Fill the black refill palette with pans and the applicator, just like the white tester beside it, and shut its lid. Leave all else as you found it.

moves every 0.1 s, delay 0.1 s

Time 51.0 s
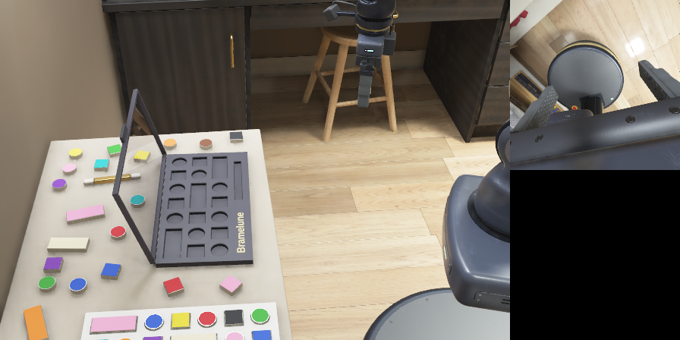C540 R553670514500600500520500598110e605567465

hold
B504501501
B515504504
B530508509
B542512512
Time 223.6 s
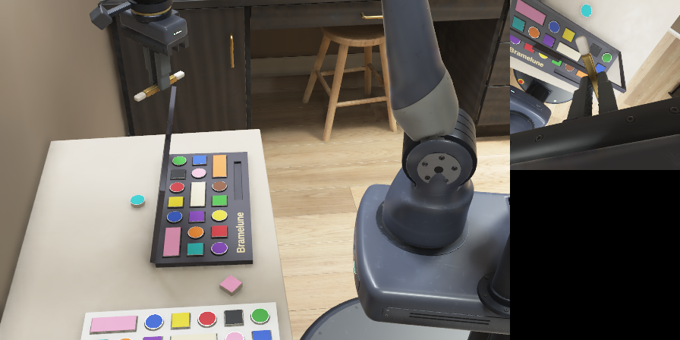C540 R460643474499600500421499562010e542571456

R539515499500482500500
R535525499500482500500
R531533499500482500500
R526541499500483500500
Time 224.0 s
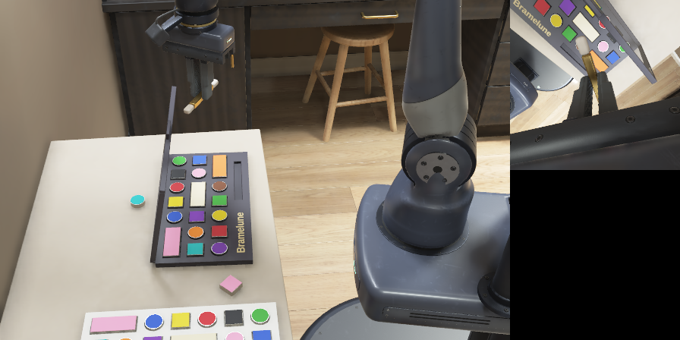C540 R477650474499600499407499537010e556567453

R521546499500484500500
R516550499500485499500
R511550499501486499500
R508546499501488500500
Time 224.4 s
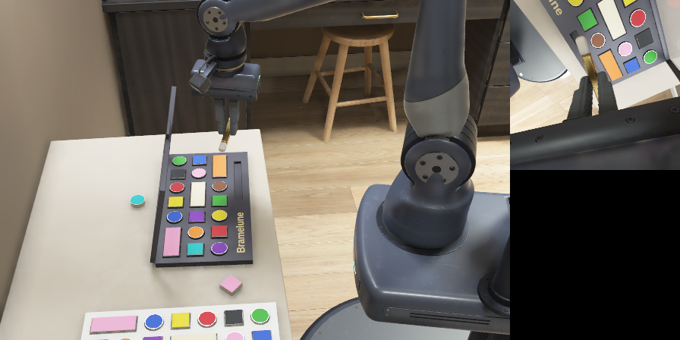C540 R486670473499600499401499513010e556567454

R507540498501490501500
R505530499500493500500
R503519499500495500500
R502509500
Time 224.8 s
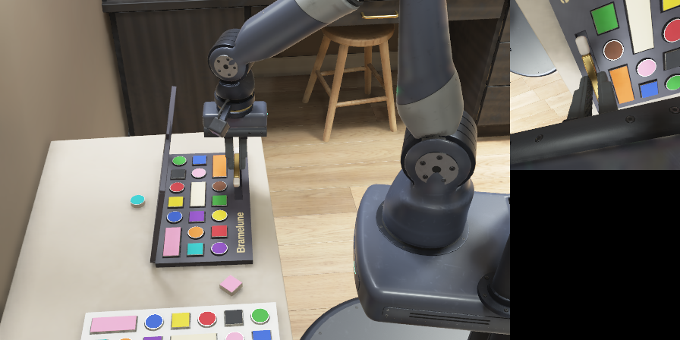C540 R489688473500600500400500497010e547570456

R501502500
hold
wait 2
R500502501
R501506501
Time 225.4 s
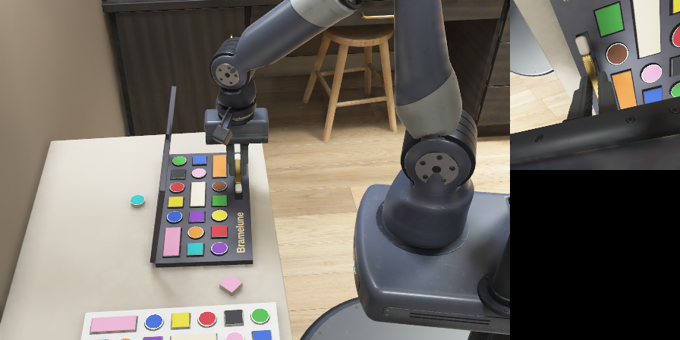C540 R489690473499600500400499495010e545570456

R501508501
R500507501
R500506500
R501504500500500500505
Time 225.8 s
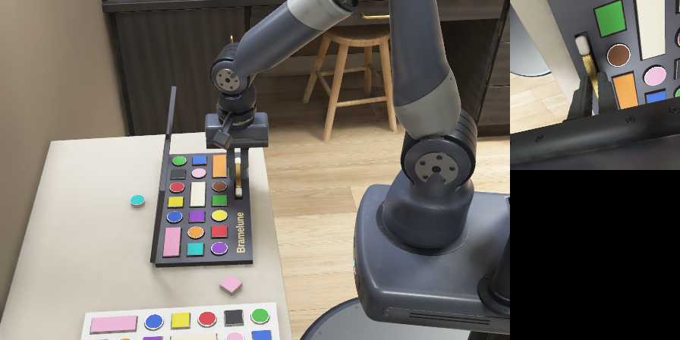C540 R489693473499600500400499495010e543571457

R501502500
hold
R500500500
R500499500
R500493500
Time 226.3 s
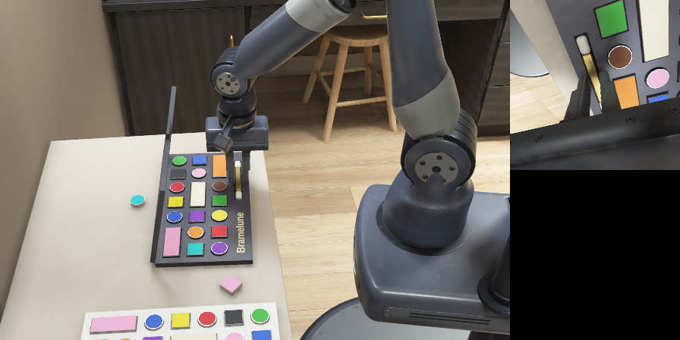C540 R489694473499600500400499495015e542571458

R501486500500501500500
R503478500500504500500
R505470500499507500540
R505458499498511500500
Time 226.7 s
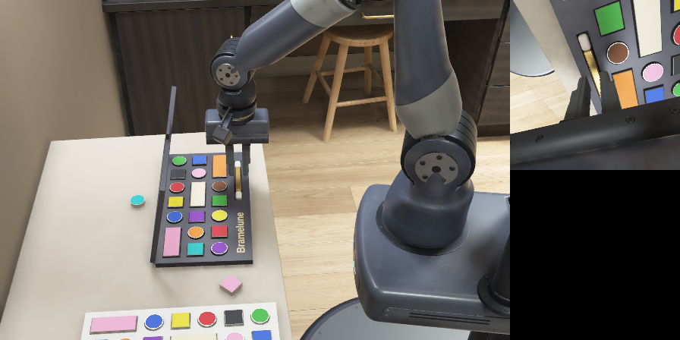C540 R490689473499600500400499498015e547570456

R505449498498514500500
R503448496497516500500
R500451495497518501500
R496456494497519501500
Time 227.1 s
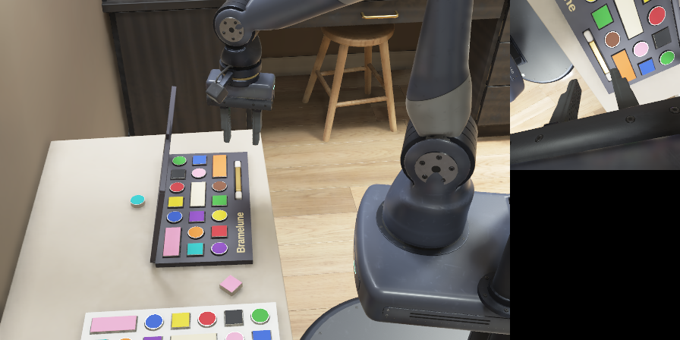C540 R492668472499600497402499518046e562566452

R493462493497519500500
R490469493497518500500
R488473492498518501500
R486479492498518501500
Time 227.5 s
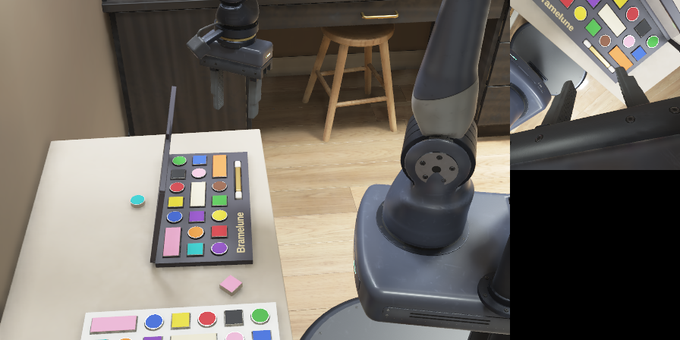C540 R489651469496600494411499545055e568565450

R485485491498518502500
R484489491498518502500
R482491491497518502500
R481495492497518502500
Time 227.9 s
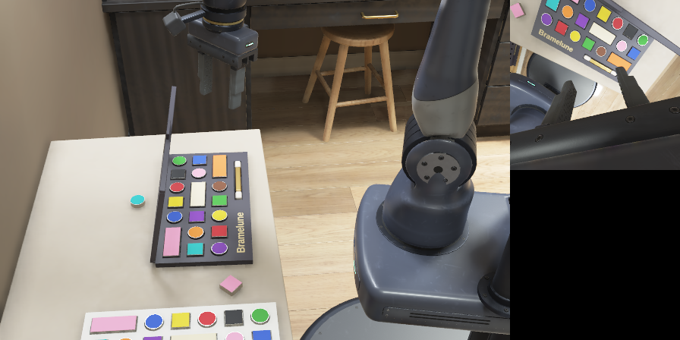C540 R482643464492599493427499568055e567565450

R482498492498519502500
R483501492499518502500
R483502493499518503500
R483504493499518503500
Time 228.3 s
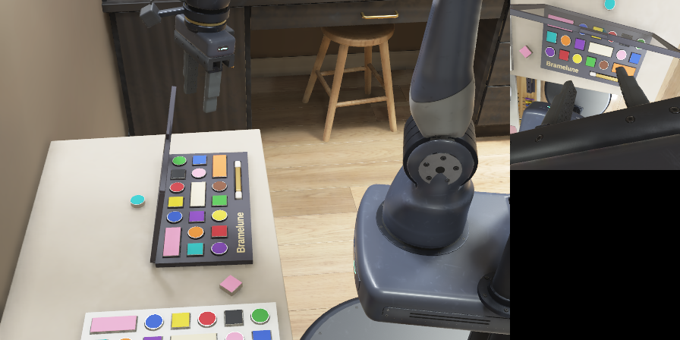C540 R474642461487599492448500586055e563566450

R485505494499518503500
R487505495499519503500
R490505496499518503500
R492504497499515502500
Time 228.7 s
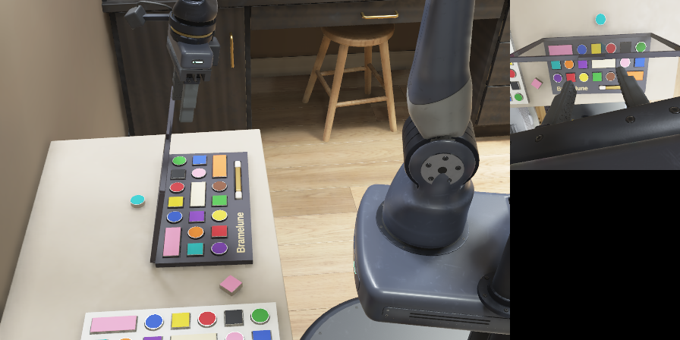C540 R467644458481598496475499597055e560566450

R495503498500512502500
R497502499500508502500
R499501500500505501500
hold
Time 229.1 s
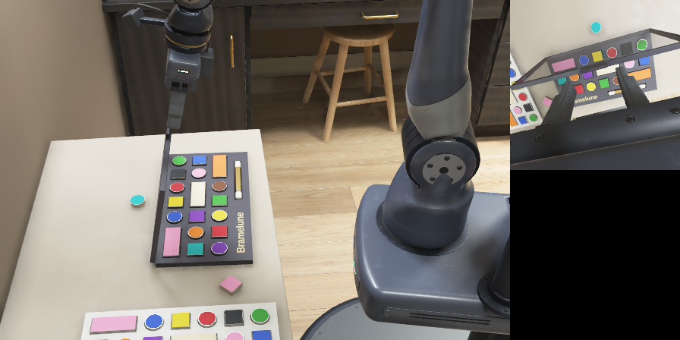C540 R465646456477597499493499600055e559566450

hold
hold
R500506500500500500497
R499512500
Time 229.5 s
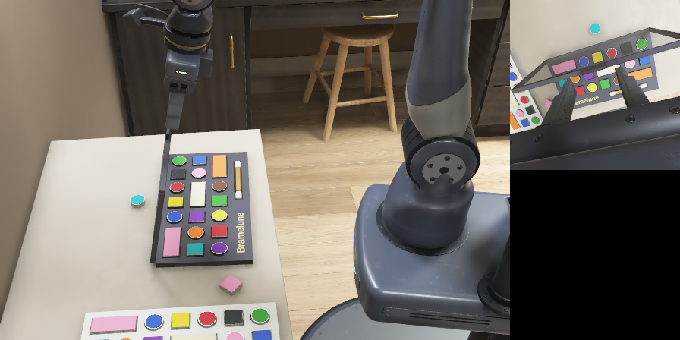C540 R464647457477597500495499600055e559566450

R498514500
R498512500
R498509500
R499506501
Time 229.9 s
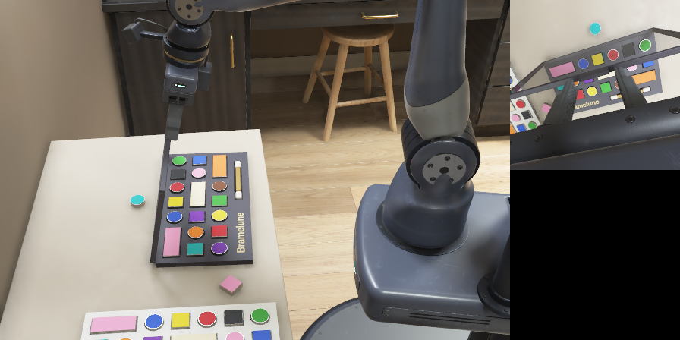C540 R463652456477597500495499600052e556567450

hold
hold
R500499500500500500485
hold
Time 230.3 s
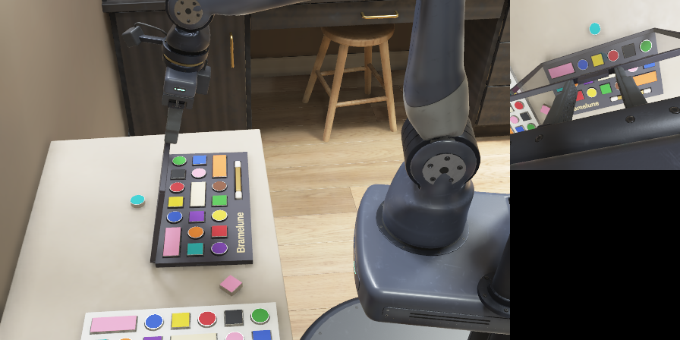C540 R463654456477597500495499600052e555567450

hold
hold
R502500501
R505500501500500500497
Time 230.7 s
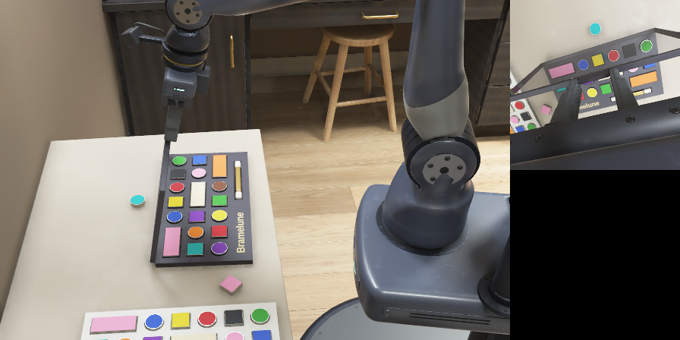C540 R463654456477597500495499600040e555567450

R510502501
R516504501
R523506501
R529511502500500499500
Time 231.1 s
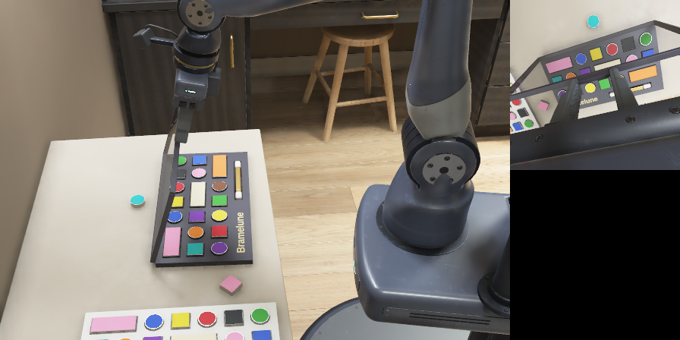C540 R468655457477597499495499600040e559566450

R532515502500500498500
R534519502500500496500
R534523502500500494500
R531527502500500494500
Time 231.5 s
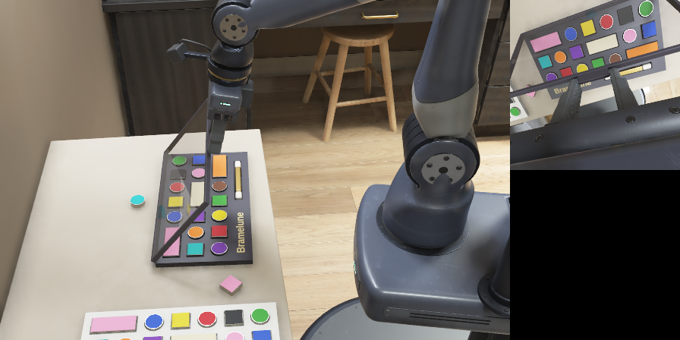C540 R482662457481598499495500600040e567565449

R528530502501500494500
R525533502500500493500
R521535501500500493500
R515532501501500495500
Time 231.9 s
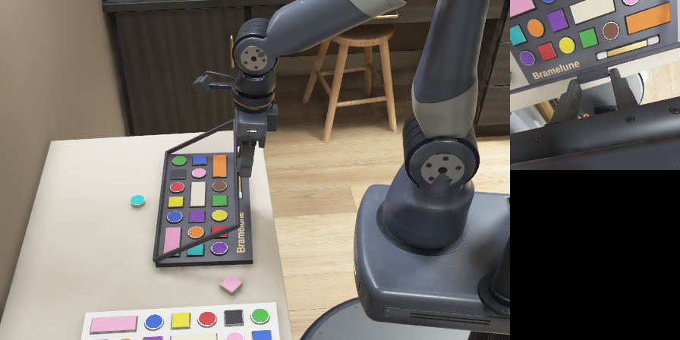C540 R494676458490600499495500600040e566566449

R511529501500500495508
R507524501500500496506
R505518501501500497490
R503513501500500498500
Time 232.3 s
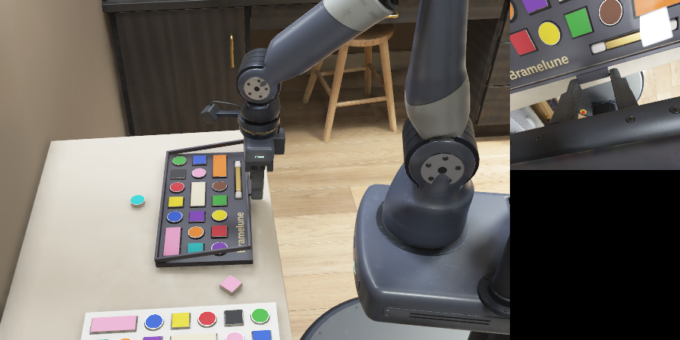C540 R498688458496600500495500600040e557567450

R502510501500500498500
R502507501500500498500
R501506501500500498500
R501506501
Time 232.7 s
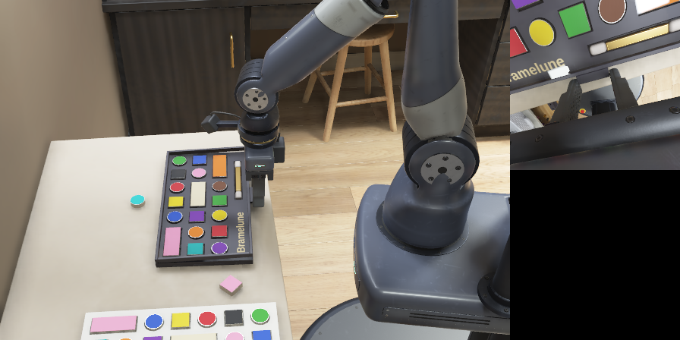C540 R499692458499600500495500600040e552568451

R501507501
R501508501
R501505501
R501506501
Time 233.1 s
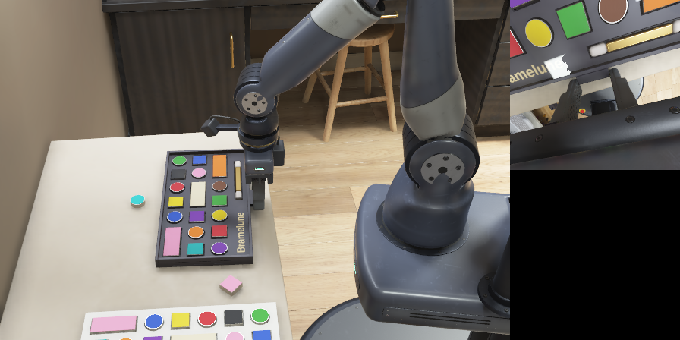C540 R499694458499600500495500600040e550568451

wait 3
R501502501
R501499501500500499510
R501499501500500499508
hold
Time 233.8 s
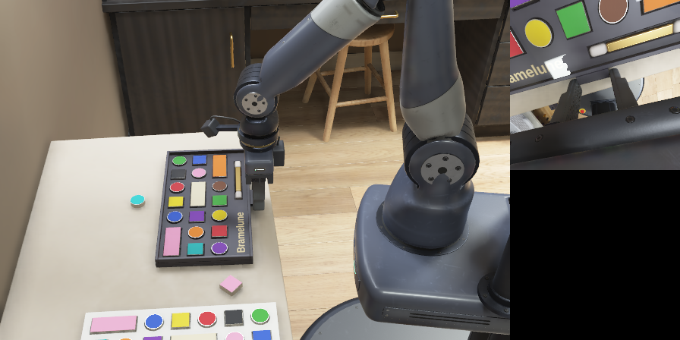C540 R499694458499600500495500600040e550568451

R500499500
R500498500
R500492500
R500485500500500500540
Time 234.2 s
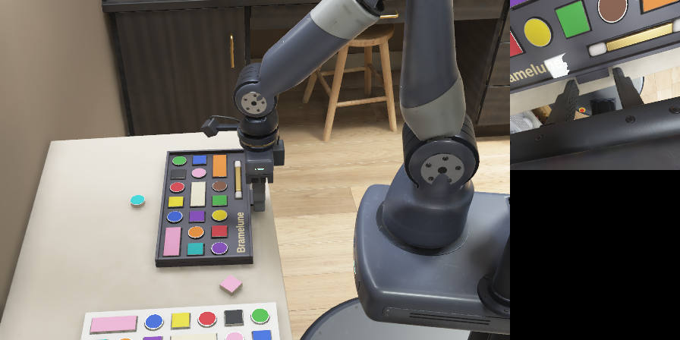C540 R499694458500600500495500600048e550568451

R500477500500500500540
R500471501500500500540
R500463501500500500540
R501456500500500500540
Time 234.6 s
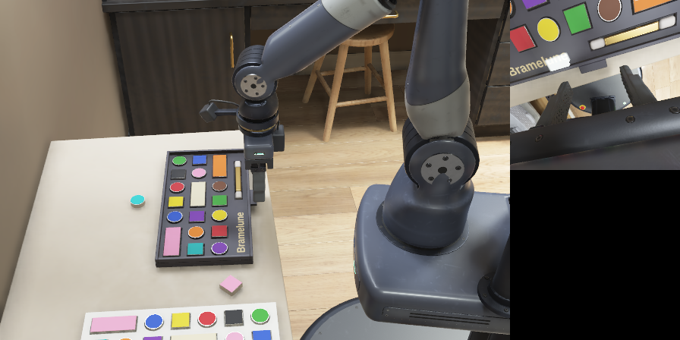C540 R499684458500600500495500600070e559566450

R501457500
R501463500
R501473500
R501481500
